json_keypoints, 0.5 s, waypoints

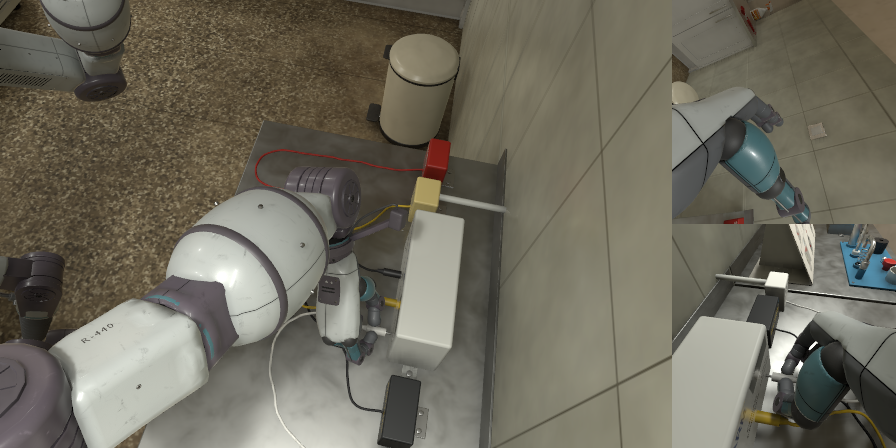R 853 -238 34, 47 -4 -88, -43 -88 -19, 0, tips 24 42 133, 27 68 136, 9 56 79. L 687 302 388, 89 -43 17, -46 -87 19, 119, tips 21 13 152, 30 -130 154, 6 -130 154. Camera 729 -507 823, 10 51 -85, 99 -12 4
{"right": {"points": [796.8, -232.8, 140.2, 856.9, -229.1, 35.9, 848.2, -246.7, 32.2], "thumb": [24.2, 42.3, 132.9], "index": [27.3, 68.2, 135.6], "middle": [8.9, 56.2, 79.2]}, "left": {"points": [580.7, 353.7, 366.7, 654.9, 241.6, 400.7, 718.9, 362.3, 374.5], "thumb": [21.3, 13.5, 151.9], "index": [29.9, -129.6, 153.6], "middle": [5.8, -130.1, 154.5]}}

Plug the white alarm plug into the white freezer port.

{"right": {"points": [808.9, -237.2, 139.9, 869.0, -233.5, 35.6, 860.3, -251.1, 31.8], "thumb": [27.7, 62.3, 121.7], "index": [31.6, 48.8, 122.7], "middle": [8.9, 56.0, 78.6]}, "left": {"points": [581.1, 353.8, 366.6, 655.3, 241.7, 400.5, 719.3, 362.3, 374.3]}}
